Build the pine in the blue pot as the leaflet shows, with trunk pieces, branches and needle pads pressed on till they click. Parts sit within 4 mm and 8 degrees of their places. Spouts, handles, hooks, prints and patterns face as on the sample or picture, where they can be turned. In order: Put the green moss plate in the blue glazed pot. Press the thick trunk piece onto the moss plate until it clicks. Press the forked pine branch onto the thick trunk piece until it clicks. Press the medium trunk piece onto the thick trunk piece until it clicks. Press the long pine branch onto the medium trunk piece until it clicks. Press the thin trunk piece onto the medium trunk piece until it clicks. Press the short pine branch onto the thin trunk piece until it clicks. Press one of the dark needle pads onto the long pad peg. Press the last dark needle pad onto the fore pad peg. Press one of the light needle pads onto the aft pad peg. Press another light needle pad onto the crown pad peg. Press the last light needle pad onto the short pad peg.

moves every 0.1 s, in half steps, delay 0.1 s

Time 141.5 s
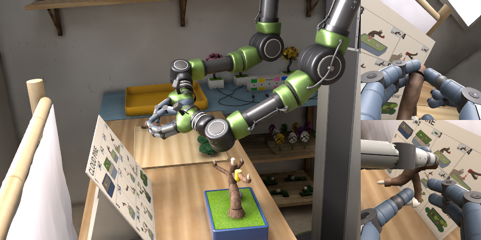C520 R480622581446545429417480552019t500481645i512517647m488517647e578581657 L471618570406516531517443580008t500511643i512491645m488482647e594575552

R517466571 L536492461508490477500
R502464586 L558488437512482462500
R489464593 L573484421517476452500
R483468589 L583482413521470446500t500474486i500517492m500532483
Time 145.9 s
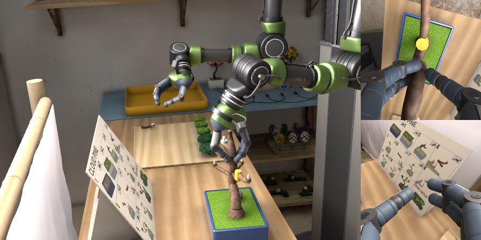C520 R479613606446545429417480552019t500481645i512517647m488517647e581581658 L526625514507600505403508477008t500513644i512492645m488483646e617580553

L503504501t500467479i500520489m500537477
L503512503
L506522504t500468480
L509532505
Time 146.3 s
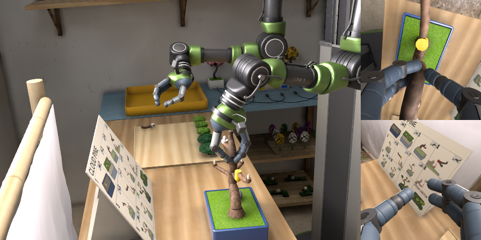C520 R479613606446545429417480552019t500481645i512517647m488517647e581581658 L526625514506600505403507477007t500512643i512493644m488483645e617580553

L511540506500498500500
L512542508t500466476i500524486m500531485
L512544508
hold
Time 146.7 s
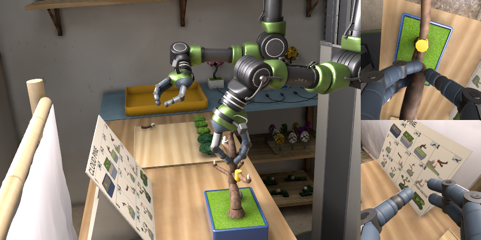C520 R479613606446545429417480552019t500481645i512517647m488517647e581581658 L526626514505600504403506476005t500511642i512496642m488481645e617580553

hold
L512520508503502497500t500469480i500515492
L511506506
L509494505
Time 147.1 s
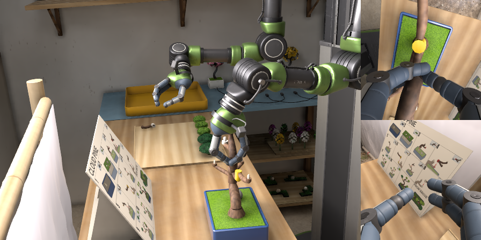C520 R479613606446545429417480552019t500481645i512517647m488517647e581581658 L526627514506600506403507476000t500508640i512503639m488479646e617581553

L506488504
L506486504
hold
Lt500471481i500511493m500536482
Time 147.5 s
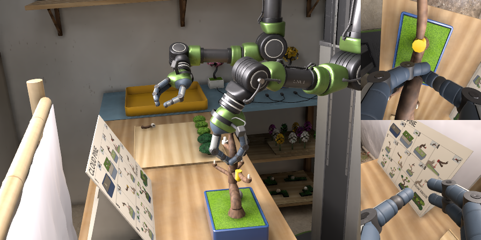C520 R478613606446545429417480552019t500481645i512517647m488517647e581581658 L526627514507600506403508476000t500508640i512503639m488479647e617581553

hold
hold
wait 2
L502492506
hold
